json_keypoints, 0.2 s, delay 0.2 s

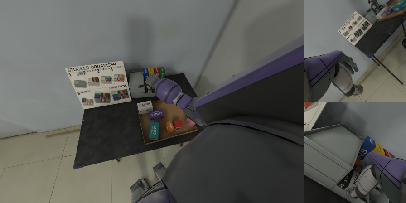R 529 -333 818, 5 -3 -100, 88 -47 6, 31, tips 15 14 125, 15 76 125, 6 45 63, -10 43 56. L 176 455 881, 27 3 -96, -81 54 -21, 40, tips 15 -19 124, 24 -74 125, 6 -75 125, -10 -40 66. Base. Head -35 55. Camera 72 -41 1416, 47 -33 -82, -57 -82 0
{"right": {"points": [523.0, -329.1, 937.9, 507.0, -320.6, 816.5, 551.8, -344.8, 819.6], "thumb": [15.5, 14.2, 124.8], "index": [15.3, 75.7, 125.4], "middle": [6.4, 44.7, 62.7], "ring": [-10.1, 43.2, 55.9]}, "left": {"points": [143.9, 451.5, 996.6, 151.6, 471.7, 874.8, 200.6, 439.0, 887.3], "thumb": [15.3, -19.4, 124.0], "index": [23.9, -74.4, 125.0], "middle": [6.2, -74.9, 125.0], "ring": [-10.0, -40.1, 66.1]}, "base": [0.0, 0.0, 0.000], "head": [-0.610, 0.961]}

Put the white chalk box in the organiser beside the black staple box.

{"right": {"points": [521.9, -328.2, 936.4, 504.4, -318.7, 815.0, 552.0, -344.4, 818.2], "thumb": [15.3, 11.6, 124.7], "index": [14.9, 79.0, 125.5], "ring": [-10.1, 43.3, 55.9]}, "left": {"points": [143.9, 451.5, 996.6, 151.7, 471.7, 874.8, 200.6, 439.1, 887.3], "thumb": [15.2, -19.5, 124.0], "index": [23.9, -74.3, 124.9], "middle": [6.2, -75.2, 125.0], "ring": [-10.0, -40.0, 66.2]}, "base": [-0.2, 0.0, 0.000]}
